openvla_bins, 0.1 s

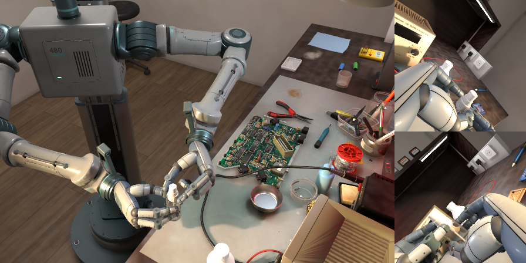R -53 154 717, 100 -1 5, 5 66 -75, 24, tips 14 29 121, 24 67 122, 5 67 123, -8 29 65, -17 31 56. L -46 128 699, -69 61 -38, -71 -47 52, 12, tips 16 -26 122, 15 -69 123, 6 -36 87, -9 -32 78, -19 -32 71. Camera 694, 0 -76 -65

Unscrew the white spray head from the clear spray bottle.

128 128 128 128 128 128 24 128 128 128 128 128 128 128 128 128 128 128 128 128 128 128 128 128 128 128 128 128 34 128 128 128 128 128 128 128 128 128 128 128 128 128 128 128
